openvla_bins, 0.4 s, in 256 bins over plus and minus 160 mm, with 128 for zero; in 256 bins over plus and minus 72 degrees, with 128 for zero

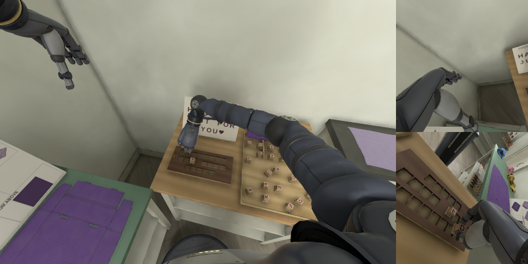R -42 77 713, -19 51 84, -25 80 -54, 4, tips 15 34 124, 15 62 125, 6 45 62, -10 42 56, -22 42 51. L -300 -151 375, 0 64 77, 21 75 -63, 96, tips 15 12 123, 21 -106 124, 4 -106 125, -13 -107 122, -28 -104 102. Base. Camera 666, 0 -64 -77

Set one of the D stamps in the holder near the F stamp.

127 131 132 128 127 127 0 128 128 128 128 128 128 128 128 128 128 128 128 128 128 128 128 128 128 128 128 128 255 128 128 128 128 128 128 128 128 128 128 128 128 128 128 128 128 128 128
